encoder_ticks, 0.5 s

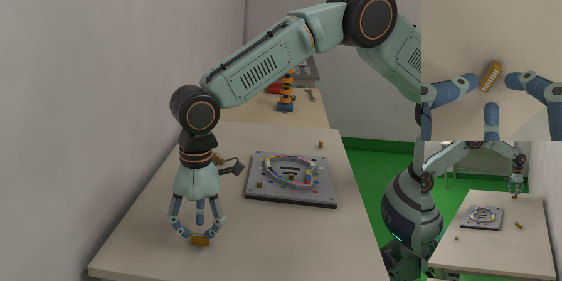R joints -16 40 70 -3 61 -64, 568 164 44, -1 0 -100, 15 99 0, 34, tips 0 -25 146, 22 12 147, -22 12 146. Torso joints 231. Base. Camera 574 731 484, -5 -91 -40, -100 5 0
1870,2508,2849,2018,2737,1316,34,0,-25,146,22,12,147,-22,12,146,231,0,0,2048

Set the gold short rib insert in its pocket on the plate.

1867,2524,2866,2011,2701,1324,25,0,-21,146,18,10,147,-19,11,146,231,0,0,2048
